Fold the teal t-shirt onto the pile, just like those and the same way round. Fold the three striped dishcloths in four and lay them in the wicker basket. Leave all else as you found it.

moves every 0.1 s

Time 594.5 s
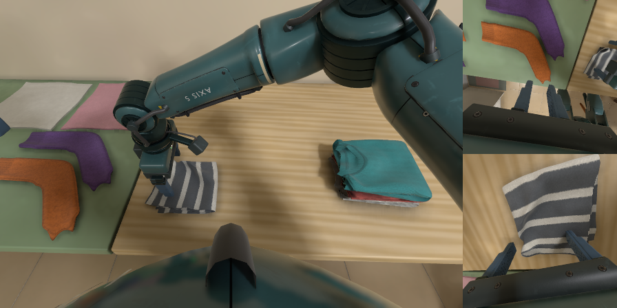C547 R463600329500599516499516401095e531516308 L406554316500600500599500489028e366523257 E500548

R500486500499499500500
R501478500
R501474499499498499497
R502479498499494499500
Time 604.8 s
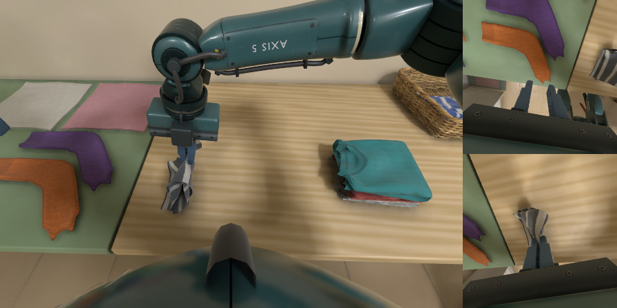C547 R476580322489599500599511499003e556514311 L406554316500600500599500489028e366523257 E500548

R496478502500500499500
R496478502500500498500
R497478502
R498479501500500499500
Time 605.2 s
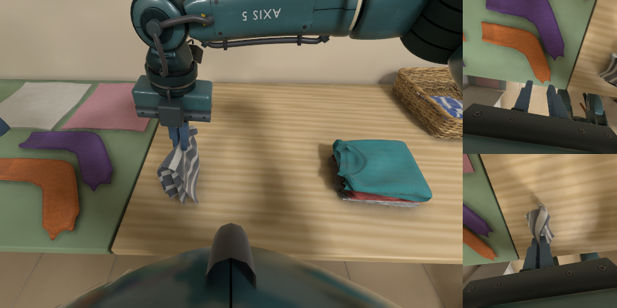C547 R474570323491600500600509499003e553510310 L406554316500600500599500489028e366523257 E500548

R500481501500500499500
R501482501500500499500e498489496
R505483502500500499500e501488496
R508483502500500499500
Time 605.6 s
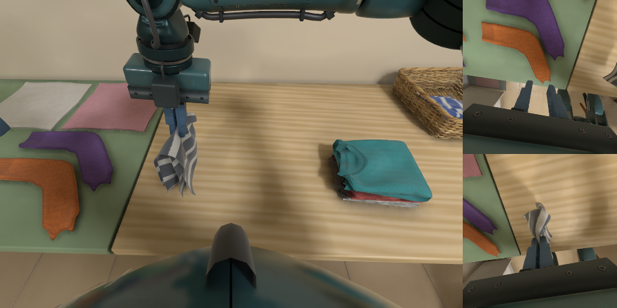C547 R475562324492600500600508499003e553506309 L406554316500600500599500489028e366523257 E500548

R512484503500500499500
R515484504500500499500
R517485504500500498500
R518486504
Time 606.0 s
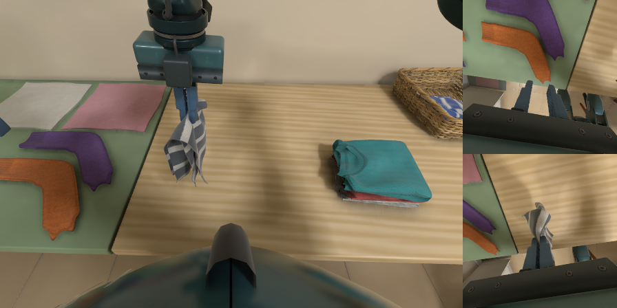C547 R481556325494600500600506499003e557503307 L406554316500600500599500489028e366523257 E500548

R518488504
R517491503
R513494502500500499500
R509495502
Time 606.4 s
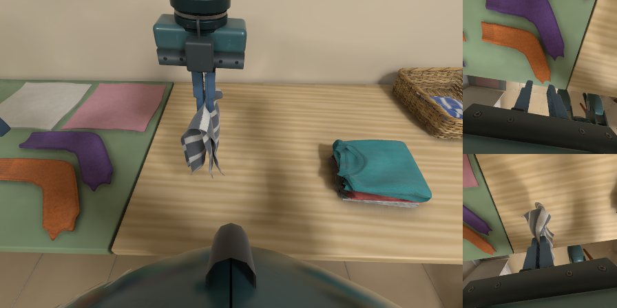C547 R488552326495600501600505499003e563501306 L406554316500600500599500489028e366523257 E500548

hold
hold
hold
hold
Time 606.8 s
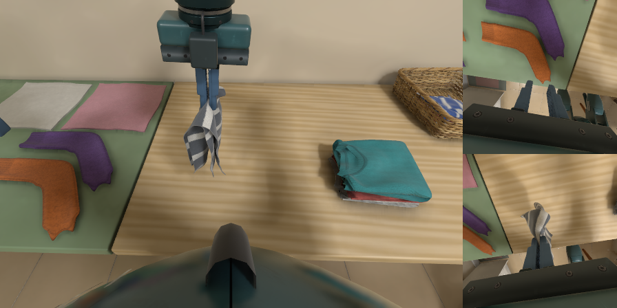C547 R489551327495600501600505499003e564501306 L406554316500600500599500489028e366523257 E500548

hold
hold
hold
hold
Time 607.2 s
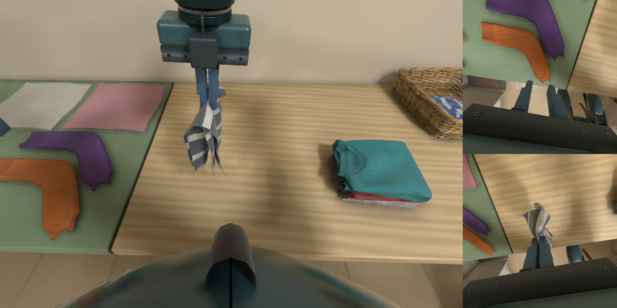C547 R489551327495600501600505499003e564501306 L406554316500600500599500489028e366523257 E500548

hold
R505497501
R511494502
R518490504
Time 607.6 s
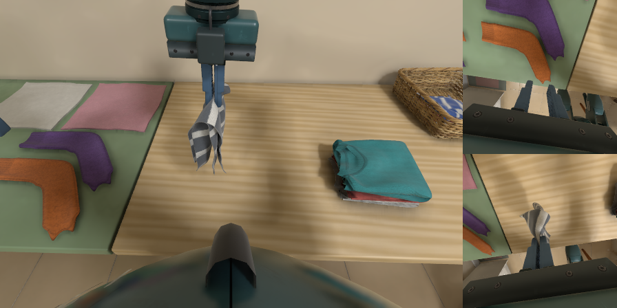C547 R492549327495600501600505499003e566501306 L406554316500600500599500489028e366523257 E500548

R523488506501500500500
R526486507
R528486508
R529489508501500500500
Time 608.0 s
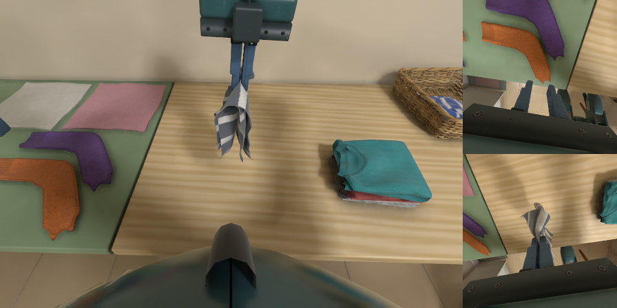C547 R503544330495600502600505499003e574500303 L406554316500600500599500489028e366523257 E500548

R529491509e522497491
R529494509501500500500
R529496509502500499500
R530498509
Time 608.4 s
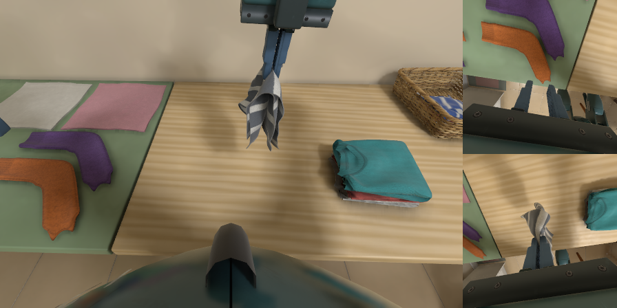C547 R515541334495600504600505499003e584500300 L406554316500600500599500489028e366523257 E500548

R530498510502500500500
R529499510502500500500
R530499511
R530499511502500500500
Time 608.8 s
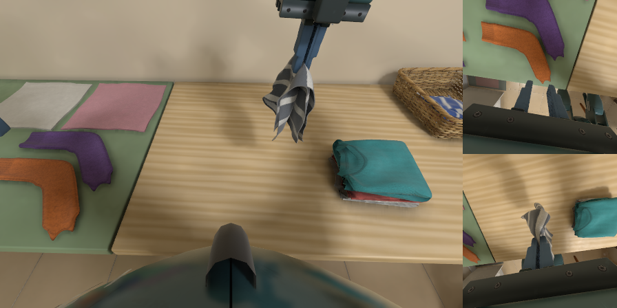C547 R528541338495600506600505499003e592502296 L406554316500600500599500489028e366523257 E500548

R530499511502500500500
R529499510502500499500e516503490
R527499510502500499500e514502490
R522499509e511502492
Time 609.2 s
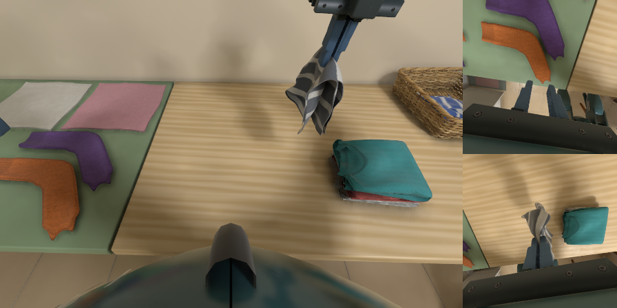C547 R540540343495599510600505499003e599504292 L406554316500600500599500489028e366523257 E500548

R515500506
R507500503
hold
R500500500
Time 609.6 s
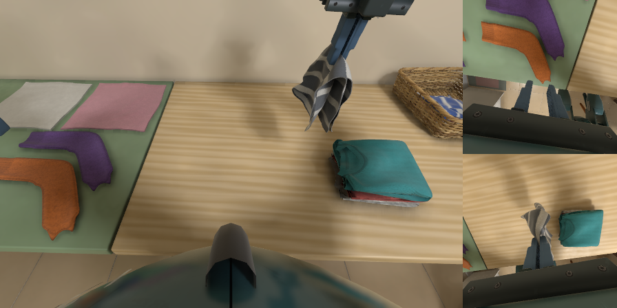C547 R543540344495599510600505499003e601505291 L406554316500600500599500489028e366523257 E500548

hold
hold
B500498500
B500495500
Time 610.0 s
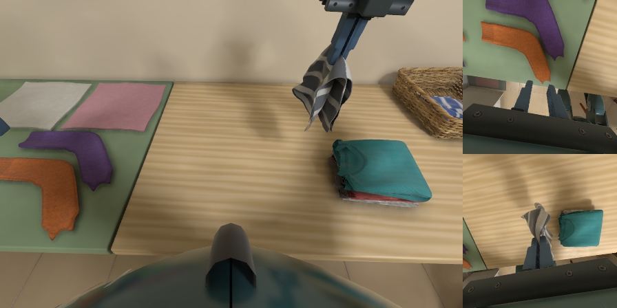C547 R543540344496599510600505499003e601505291 L406554316500600500599500489028e366523257 E500548

B500492500
B500489500
B500485500
B501482500
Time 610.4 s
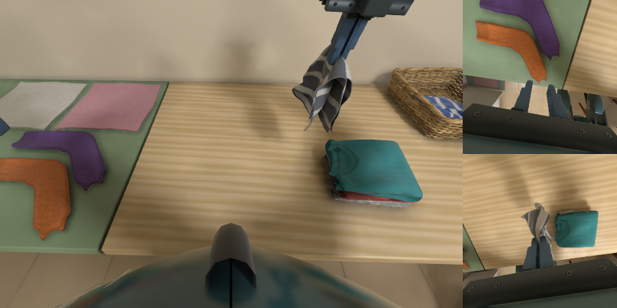C547 R543540344496599510600505499003e600505291 L406554316500600500599500489028e365523257 E500548

B501479499
B500476499
B500473500
B500471500
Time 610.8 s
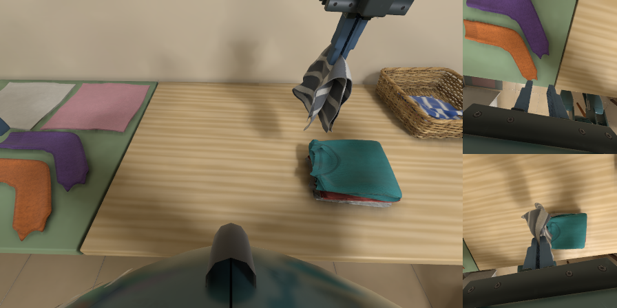C547 R543540344495599510600505499003e600505291 L406554316500600500599500489028e364523258 E500548

B501468499
B501466499
B501465500
B500464500
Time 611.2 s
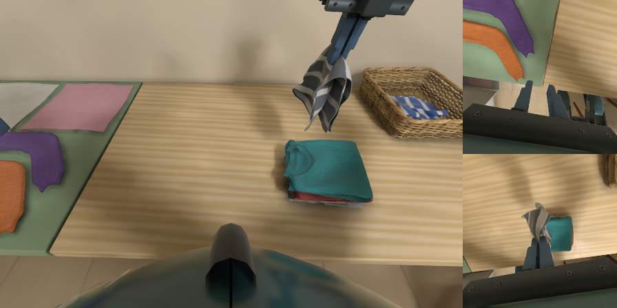C547 R543540344495599510600505499003e599505291 L406554316500600500599500489028e364523257 E500548

B500462499
B501461499
B501460499
B501460500
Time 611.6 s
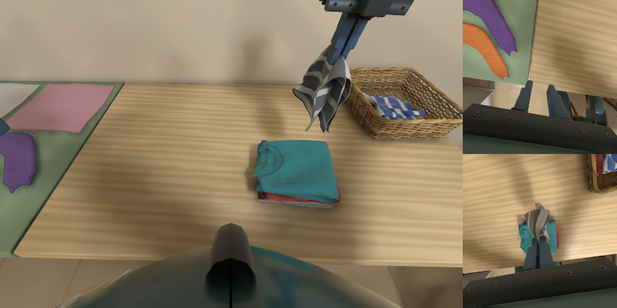C547 R543540344495599510600505499003e599505291 L406554315500600500599500489028e364523257 E500548

B500460500
B501460499
B501460499
B501462499
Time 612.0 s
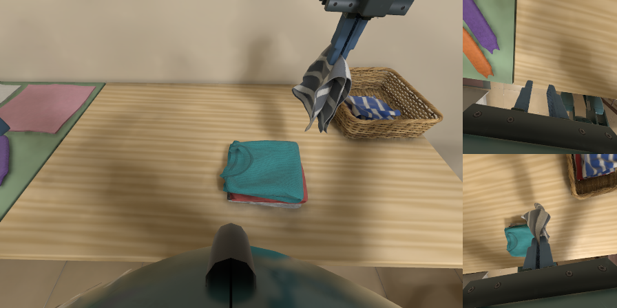C547 R543540344495599510600505499003e599505291 L406554316500600500599500489028e364523257 E500548

B500463500
B500464500
B501465500
B501467499
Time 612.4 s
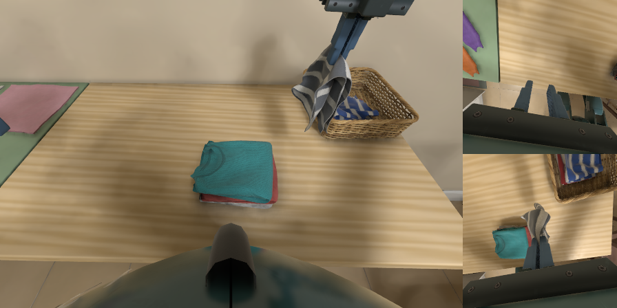C547 R543540344495599510600505499003e599505291 L406554316500600500599500489028e364523257 E500548

B500470499
B500472499
B500475500
B501477500
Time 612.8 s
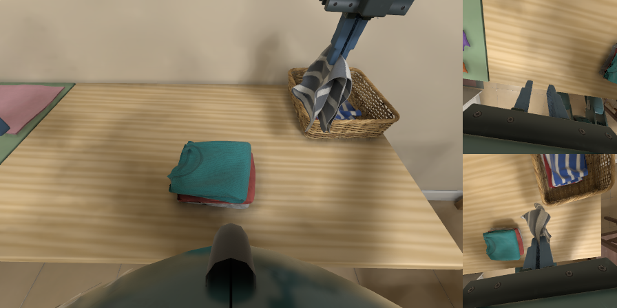C547 R543540344495599510600505499003e600505291 L406554316500600500599500489028e365523257 E500548

B501480500
B500483499
B500487500
B500490500
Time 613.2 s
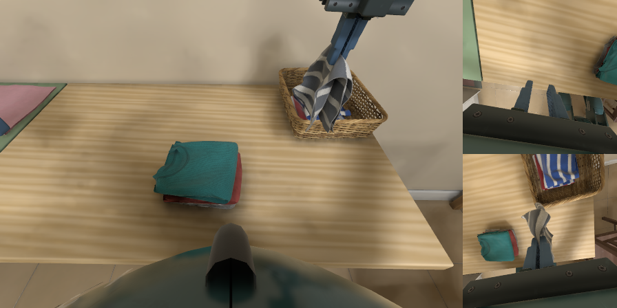C547 R543540344495599510600505499003e600505291 L406554316500600500599500489028e365523258 E500548

B500494500
B500497500
hold
hold
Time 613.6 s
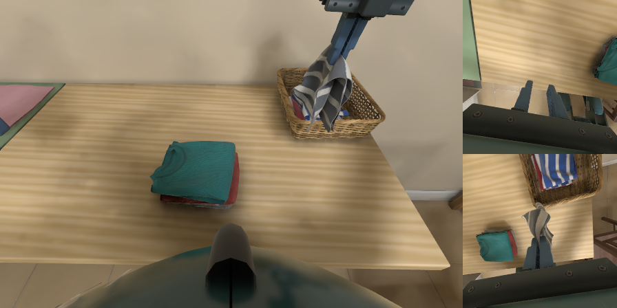C547 R543540344495599510600505499003e601505291 L406554316500600500599500489028e366523257 E500548

hold
hold
hold
hold
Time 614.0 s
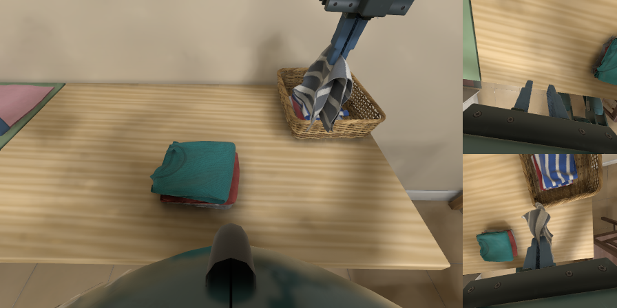C547 R543540344495599510600505499003e601505291 L406554316500600500599500489028e366523257 E500548

hold
hold
hold
R501500504
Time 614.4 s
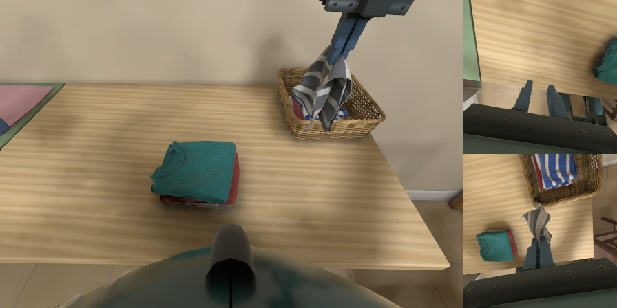C547 R543540344495599510600505499003e601505291 L406554316500600500599500489028e366523257 E500548

R502500510501500500500
R503501517502500500500
R504501522503501500500
R505501525504501500500
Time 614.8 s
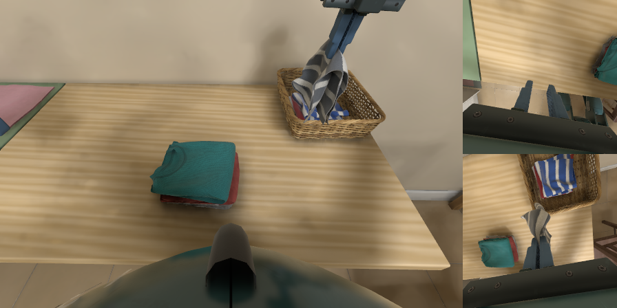C547 R544540351495599513600505499003e599505293 L406554316500600500599500489028e366523257 E500548

R505502527504501500500
R505503528504501500500
R505503528504501500500
R505503528504500500500
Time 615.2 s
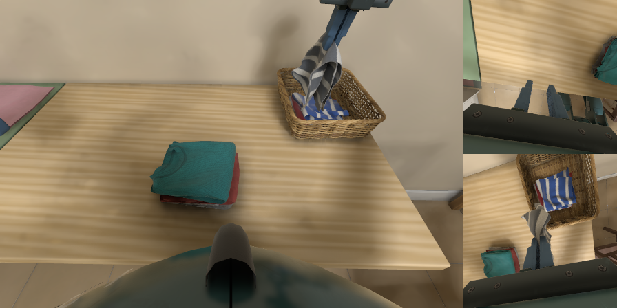C547 R547542363495598518600505498003e596507296 L406554316500600500599500489028e366523257 E500548

R505503528504500500500
R504504528504501501500
R504506528504501501500
R504508528503501501500
